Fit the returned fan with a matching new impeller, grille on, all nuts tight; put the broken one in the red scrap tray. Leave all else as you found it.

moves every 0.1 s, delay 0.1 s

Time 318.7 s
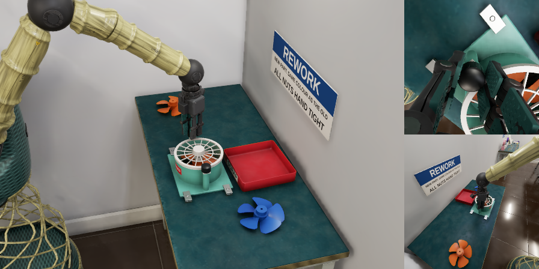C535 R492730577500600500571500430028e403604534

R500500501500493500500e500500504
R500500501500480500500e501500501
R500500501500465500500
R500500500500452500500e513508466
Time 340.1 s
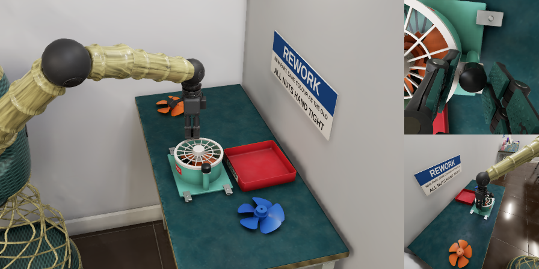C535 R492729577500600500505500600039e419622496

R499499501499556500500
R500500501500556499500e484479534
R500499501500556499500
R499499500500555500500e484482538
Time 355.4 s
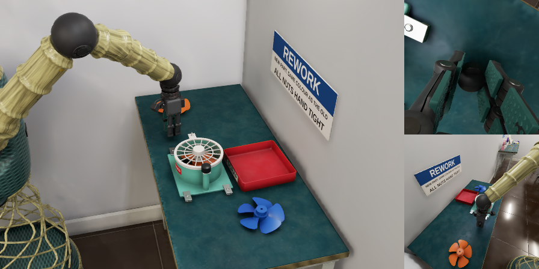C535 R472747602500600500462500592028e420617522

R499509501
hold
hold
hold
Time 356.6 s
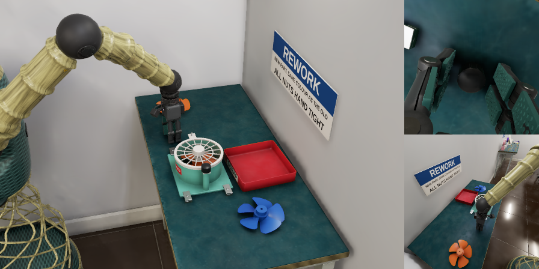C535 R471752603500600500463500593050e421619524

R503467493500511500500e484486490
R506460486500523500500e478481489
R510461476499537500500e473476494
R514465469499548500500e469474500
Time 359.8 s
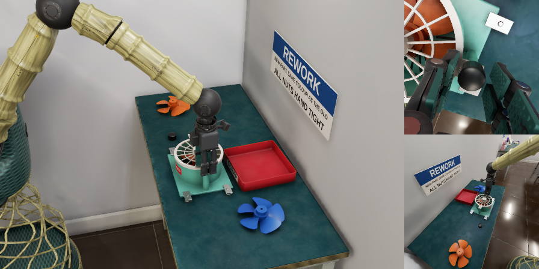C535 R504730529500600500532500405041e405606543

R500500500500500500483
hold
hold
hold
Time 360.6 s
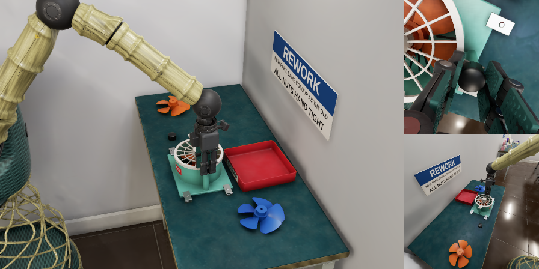C535 R504730528500600500538500408028e406606542

R499499500501448500500
R499499500501444500500e500499449
R499499500501443501500
R499499500501444501500e502506447
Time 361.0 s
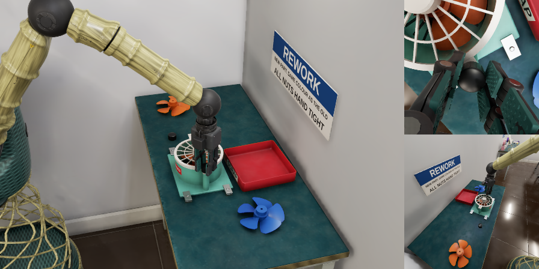C535 R504730529500600499589499455028e405605525

R499499500501444501500
R499499500501444501500e504512448
R499499500501444502500
R499499500501444502500e506518451
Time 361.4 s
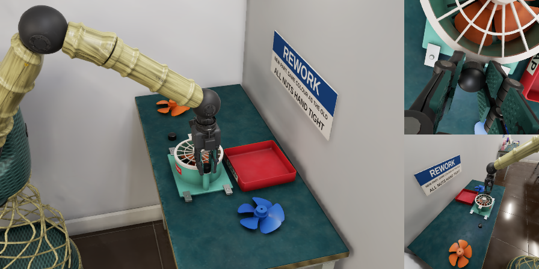C535 R504730529501600499593499537028e406608504

R498499499500444502500
R498499499500444501500e506522457
R498499499500444501500
R498499499500444502500e507525462
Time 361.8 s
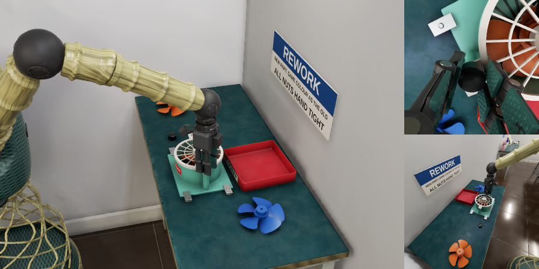C535 R504730529501600500535500594028e408615485

R498500499499444502500
R498500498500444501500e507526468
R498500498500445501500
R498500498500444501500e506526473
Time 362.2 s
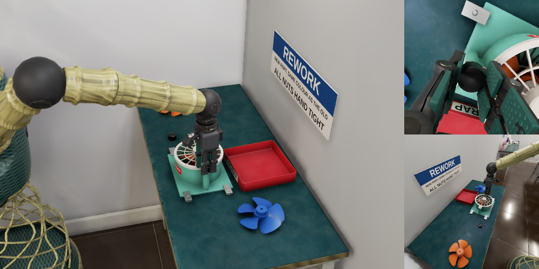C535 R504730529501600500454500589028e410626470

R498500498499444501500
R499500497499444501500e506525478
R499500497500444501500
R499500497500445501500
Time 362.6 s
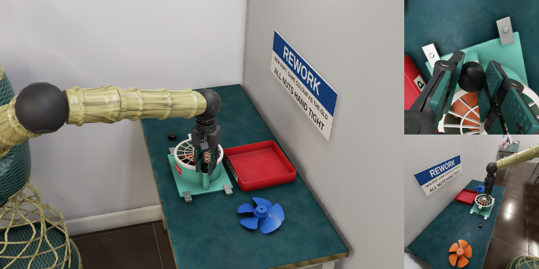C535 R504730529500600500403500525028e413636460

R499500497499446501500e505521485
R499500497499447500500
R499500497499446501500
R499500497499446501500e504517491
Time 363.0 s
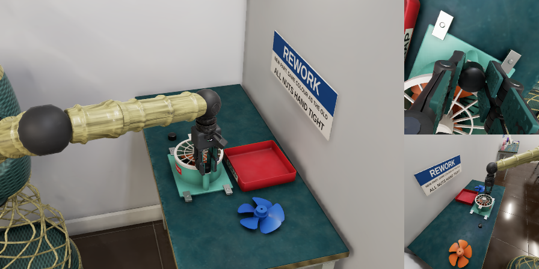C535 R504730529500600501415501447028e415645453

R499500497499447500500
R499500497499453500500
R500500497499461501511
R500500497499476501500e502508496
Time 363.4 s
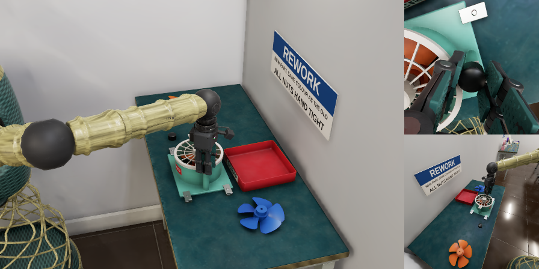C535 R504730529500600500475500403028e416651450

R499500498500490500500
R499501500500498500500
hold
R499500502499510500500
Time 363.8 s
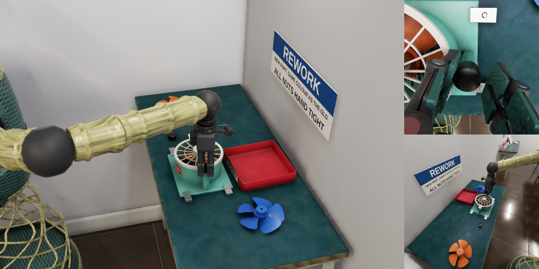C535 R504730528500600501497501400040e416654448

R499500502500523500500
R499499501500537500500
R499499500499548500500e497487507
R500499500499552500500
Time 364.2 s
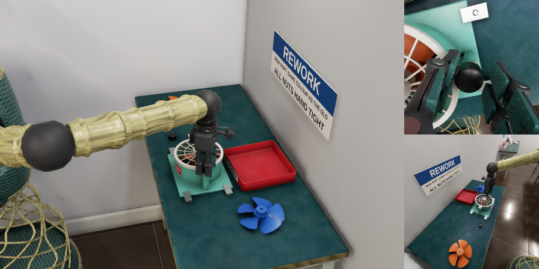C535 R504730528500600500466500406039e416651450

R500499501500554500500
R499499501500553500500e496483510
R499499501499553499500
R500500500499554499500e496482513
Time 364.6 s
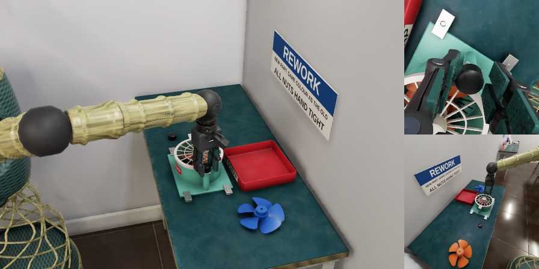C535 R504730529500600500410500457039e414644454

R500499501500556500500
R500499500500556500500
R499499500500556500500e495477519
R499498501500556499500
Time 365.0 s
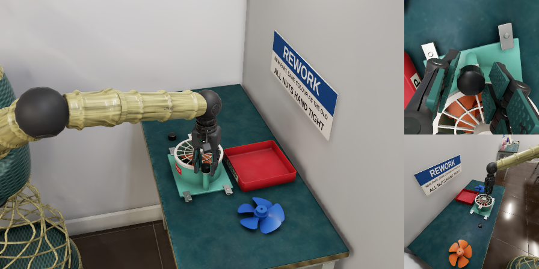C535 R504730528500600500407500537039e413635461

R500499501499556499500e495477524
R500499501499556500500
R500499501500556500500
R499499501500556500500e494476531
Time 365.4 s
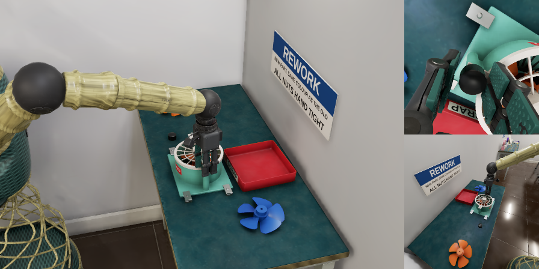C535 R504730529500600500465500594039e410625471

R499499501500556500500
R500499501500556500500e494478537
R500499501499555499500
R499499501499555500500e495481541
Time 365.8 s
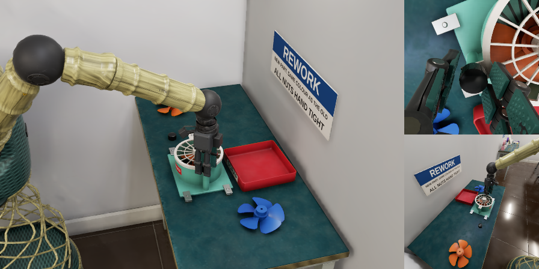C535 R504730529500600500547500588039e408615486

R499498501500556500500
R500499500500557500500e496486543
R500500500500556500500
R500500501499555500500e497491546
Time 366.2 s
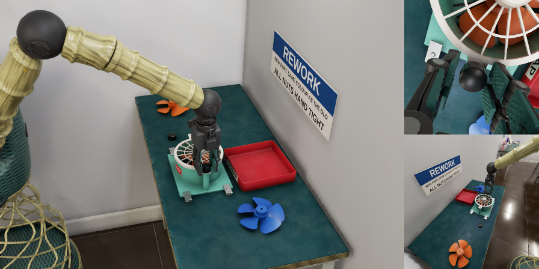C535 R504730528500600500597500524039e406608504

R500499501499556500500
R500499501499556499500
R499499501500555499500e498499547
R499500501500551500500
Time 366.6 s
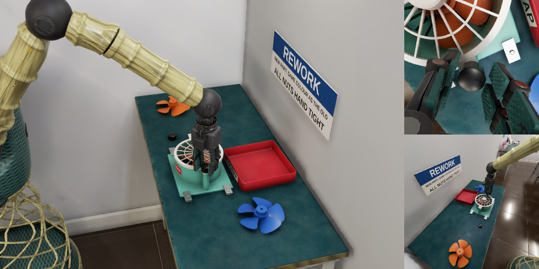C535 R504730528500600500583500444039e405605526

R500500500500543500500
R500500500500528500500e500502523
R499500500500513500500
hold
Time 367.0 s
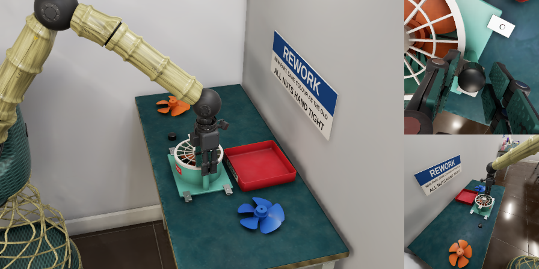C535 R504730529500600500535500406039e405606540

hold
R500499501499499500486
hold
R500500500500500500500
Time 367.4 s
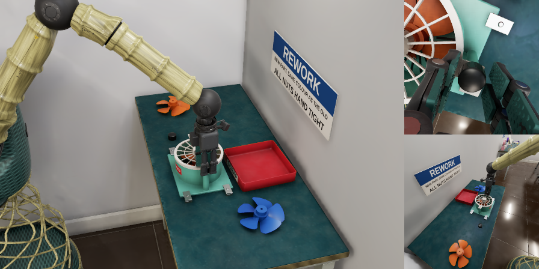C535 R504730529500600500532500405040e405606541

hold
hold
hold
hold
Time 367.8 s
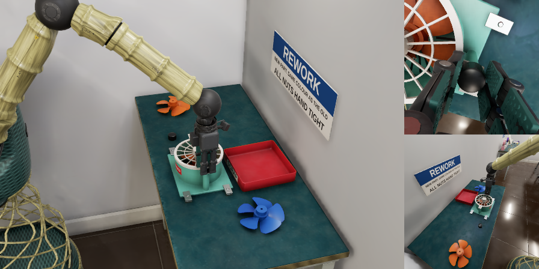C535 R504730529500600500532500405029e405606541

hold
R499499500500500500497
R499499500500500500497
R499499500500500500497
R499499500500500500497
R499499500500500500497
R499499500500500500497
R499499500500500500497
R499499500500500500497
R499499500500500500497
R499499500500500500497
R499499500500494500497
R499499500500481500497
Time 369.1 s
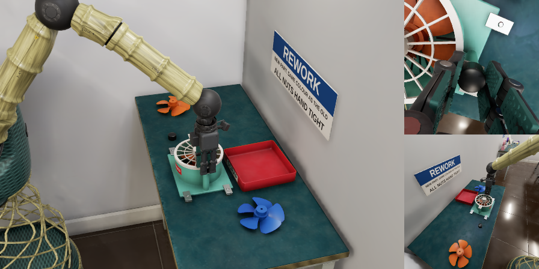C535 R504730529500600500532500405028e405606541

R499499500500467500497e499496470
R499499500500454500500
R499499500500446500500e500499453
R499499500500443500497
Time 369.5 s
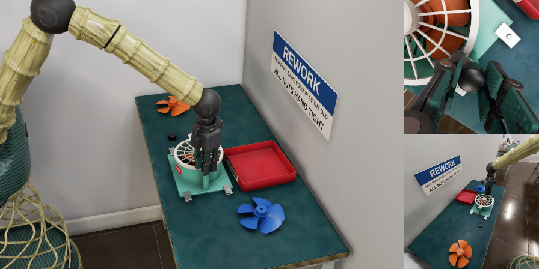C535 R504730529500600500570500428028e405605530

R499499500500443500497e501505448
R499499500501443500497
R499499499501443501500
R499499499501443501500e504513451
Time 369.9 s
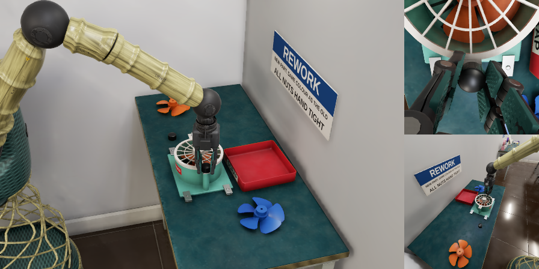C535 R504730529500600499600500504028e406606510

R499499499500443501500e505516450
R499499499500444501500
R499499499500444501500e505521455
R499499499500444501500
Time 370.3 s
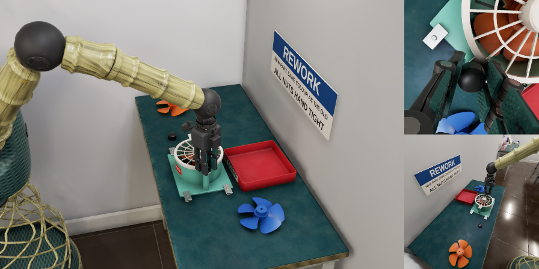C535 R504730529501600499564500577028e407612491

R499499499500443501500
R499499498500444501500e506526463
R499499498500443501500
R499499498500444501500e506527468
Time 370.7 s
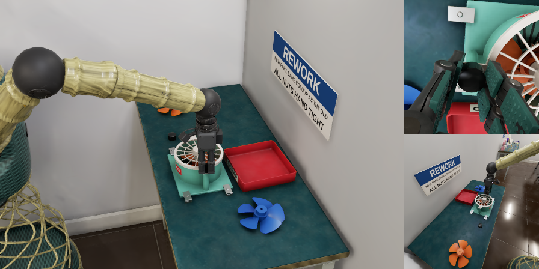C535 R504730529501600500486501599028e409622474

R499499498500443501500
R499500498500443501500
R499500498500444501500e506526476
R499500498500444501500
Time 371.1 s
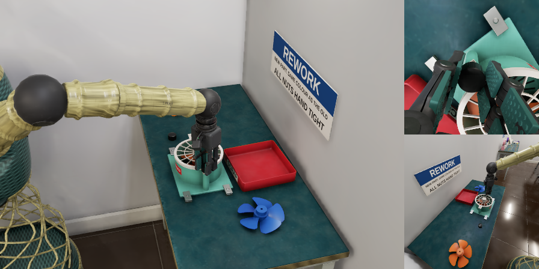C535 R504730529501600500417501556028e412632463

R499500497500444501500
R499500497500444501500e505522484
R499500497500446501500
R499500497500447501500e504520487
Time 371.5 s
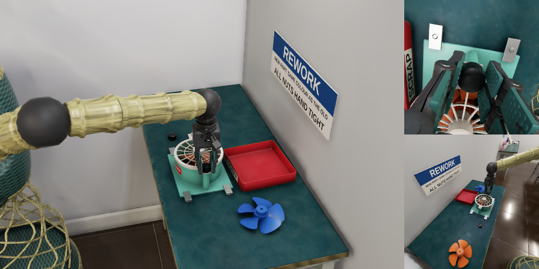C535 R504729529500600500403501476028e414642455

R499500498499447500500
R499500498499446500500e504518490
R499500498500448501500
R499500497500455501500
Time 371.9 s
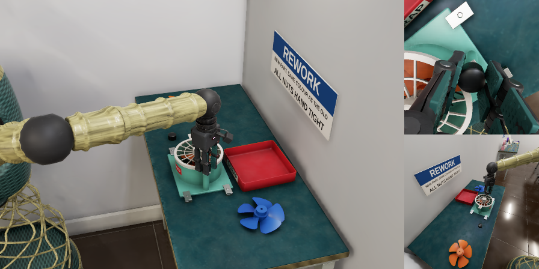C535 R504729529501600500448501414028e416650451

R499500497499466500511
R499500497499481500500
hold
hold
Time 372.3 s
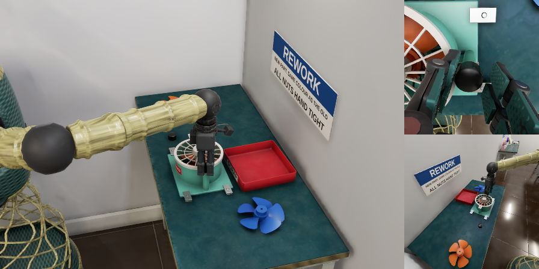C535 R504729528500600500496500400039e416653448

R499500501500503500500
R499500501500515500500e500499501
R499499501500529500500
R500499501500541500500
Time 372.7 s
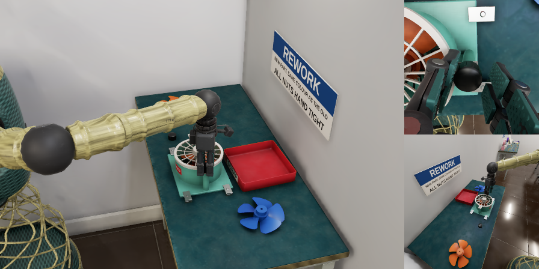C535 R504730528500600500488500401039e416653448

R500499501500549500500e498486508
R499499501500553500500
R499499501499554500500e497484510
R499499501499554500500
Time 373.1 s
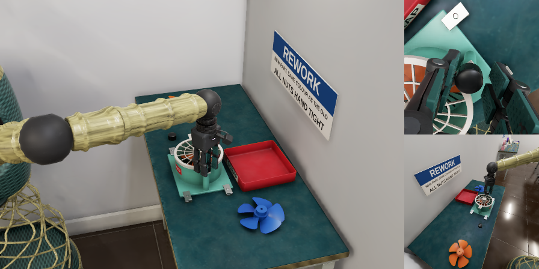C535 R504730528500600500428500431039e415647452

R500499501500554500500
R500499500500554499500e496482512
R500498500499555499500
R500499501500556500500
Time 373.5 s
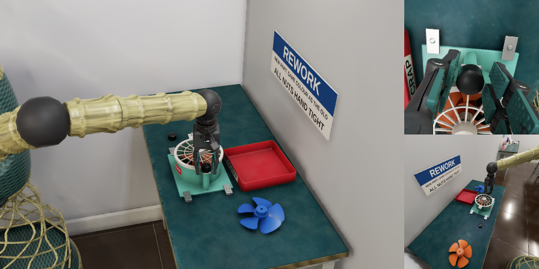C535 R504730529500600500400500504039e413640457

R499499502500556500500e495478520
R499499501500556500500
R500499500500556500500e494477524
R500499500499556500500e494476527
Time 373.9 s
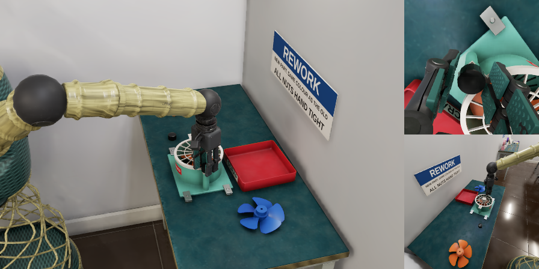C535 R504730529500600500436500577039e411630465

R499499501499556500500
R499499501500557499500e494475532
R500499501500556499500
R500499501500556500500e495479537
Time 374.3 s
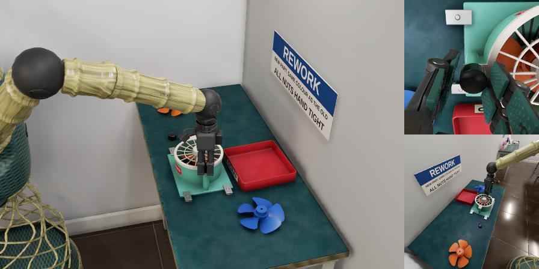C535 R504730529500600500515500599039e409619478

R500499501499556500500
R499499501499555500500e495482541
R499499501500555500500
R500499500500556500500
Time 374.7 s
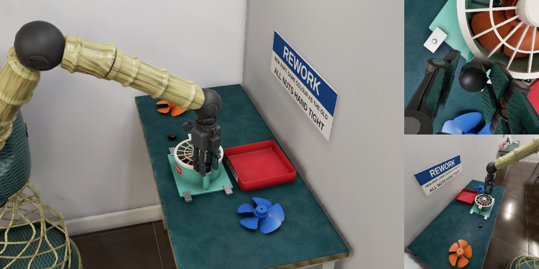C535 R504730529500600500583500555039e407611495

R500499500500556500500e497487546
R500499502499555499500e497490544
R499500501499556499500
R499500500500556500500
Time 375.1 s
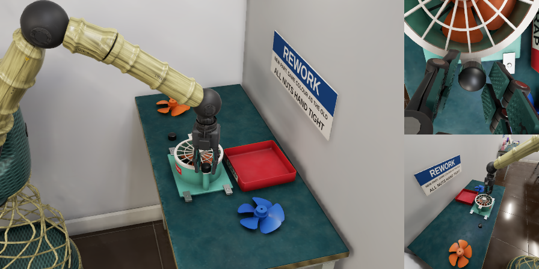C535 R504729529500600500597500476039e405605514

R500499501500556500500e499499547
R500499501500548500500
R500500500500538500500
R500500500500522500500e500504529
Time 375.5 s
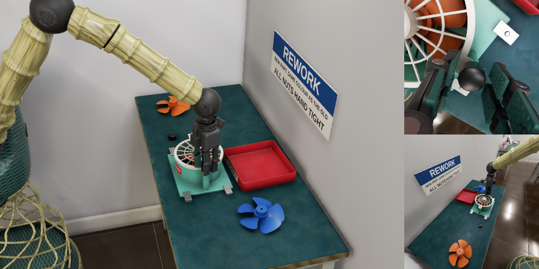C535 R504729529500600500550500414039e405605534

R499500500499509500500
R499500501
R500500500500499500487
hold
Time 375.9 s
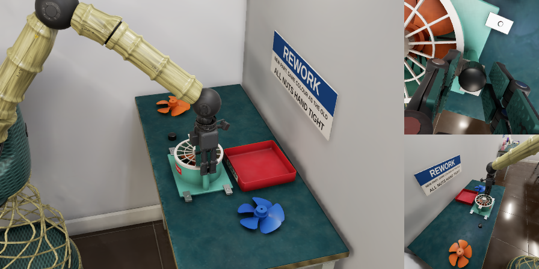C535 R504729529500600500531500405039e405606542

hold
R499499500500500500496
hold
hold
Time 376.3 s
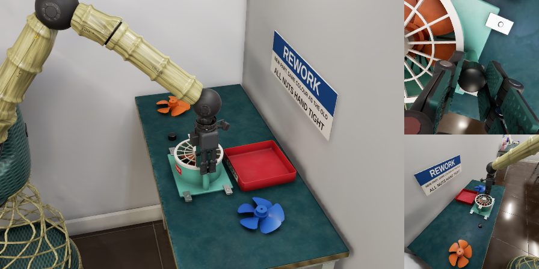C535 R504730529500600500532500405028e405606542

R500499500500487500500
R500499500500471500500e499496474
R499499500500458500500
R499499500500449500500e500497455
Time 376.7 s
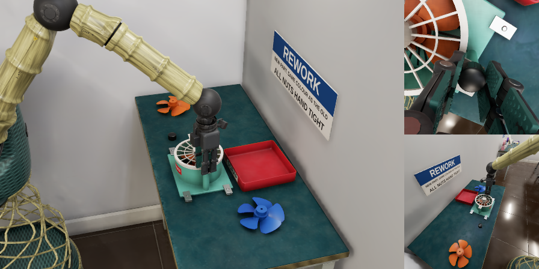C535 R504730529500600500551500414028e405605537

R499499500500444500500
R499499500501443500500
R499499500501444500500e502507447
R499499500501444501500
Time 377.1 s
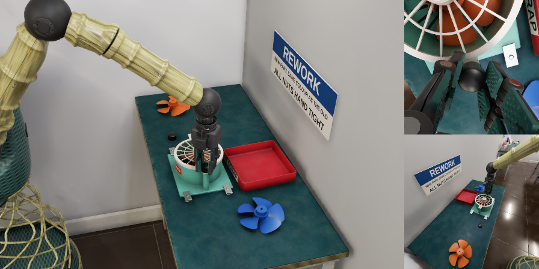C535 R504730529500600499597500475028e405605518

R499499500501444501500
R499499500501443501500e505515450
R499499499500444501500
R499499499500443501500e506521453
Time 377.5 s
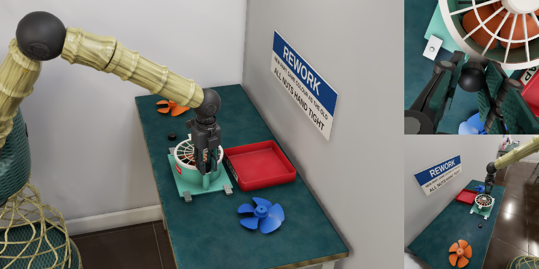C535 R504730529501600499584500555028e406609498

R499499499500444501500
R499499499500444502500e506525459
R499499499500444501500
R498500499500445501500e506525465
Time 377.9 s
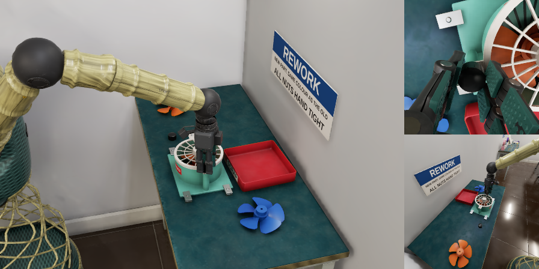C535 R504729529501600500514500599028e409618480

R498500498500444501500
R498500498500444501500
R499500498500444501500e506526474
R499500498500443501500
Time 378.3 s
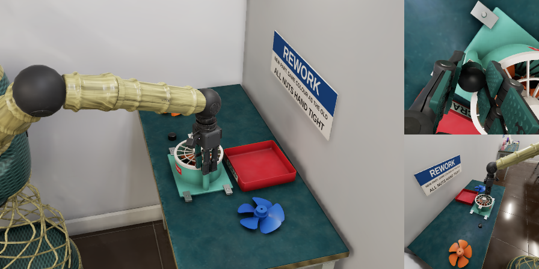C535 R504729529501600500437500577028e411628467

R499500498500444501500e506525478
R499500498500445501500
R499500497499445501500e505522484
R499500497499446501500
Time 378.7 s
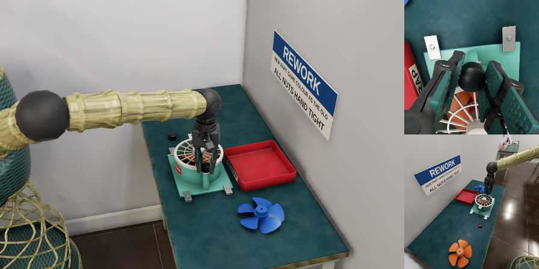C535 R504729529500600500400500504028e413639457

R499500497500446501500
R499500497500447501500e504519488
R499500497499447500500
R499500497499447500500
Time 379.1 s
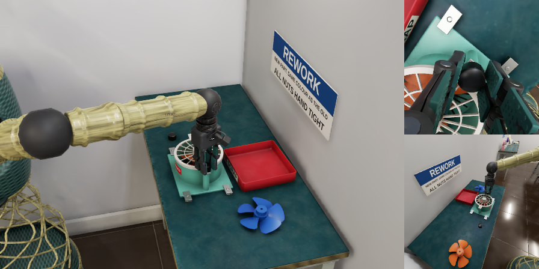C535 R504729529500600501428500431028e415647452

R499500497499452500500e503514493
R499500498499462501511
R499500497499476501500
R499500498500490500500
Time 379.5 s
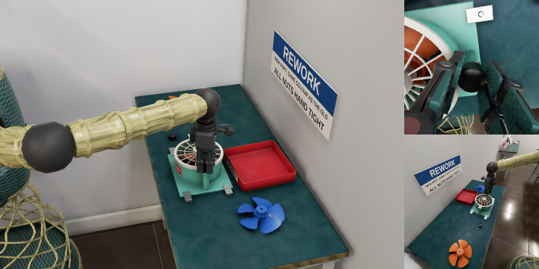C535 R504729529500600500488500401031e416653449

hold
hold
R499500502499510500500
R499500502499523500500
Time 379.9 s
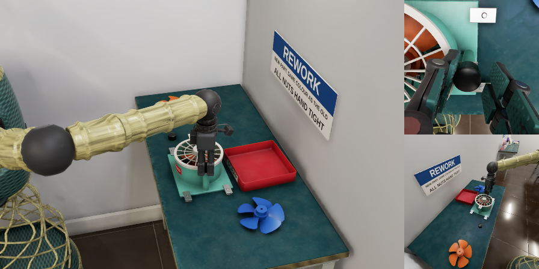C535 R504729528500600500497500400039e416654448

R499499501500537500500e499492504
R499499500500548500500
R499499500500552500500
R500499501500553500500e496485509
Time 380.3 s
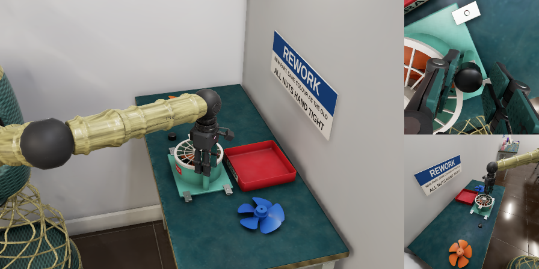C535 R504729528500600500449500414039e416650450

R499499501500554500500
R500499500499554500500e496483511
R499499501499554500500
R500499502500555499500
